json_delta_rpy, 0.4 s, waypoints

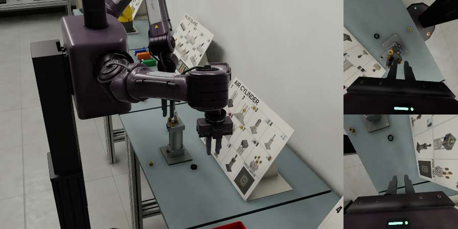R 371 -239 173, 0 0 -100, 99 -17 0, 19. L 298 19 184, 0 0 -100, -76 65 0, 18. Base. Camera -108 -1211 966, 28 81 -52, 95 -32 0

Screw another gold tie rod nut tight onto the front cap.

{"right": {"position": {"x": -0.4, "y": 0.0, "z": -0.1}, "rotation": {"roll": 0.0, "pitch": -0.1, "yaw": 0.0}}, "left": {"position": {"x": -1.3, "y": -0.2, "z": 0.0}, "rotation": {"roll": 0.2, "pitch": 0.1, "yaw": 47.5}}, "base": {"forward": -0.1, "left": 0.0, "turn_left": 0.0}}
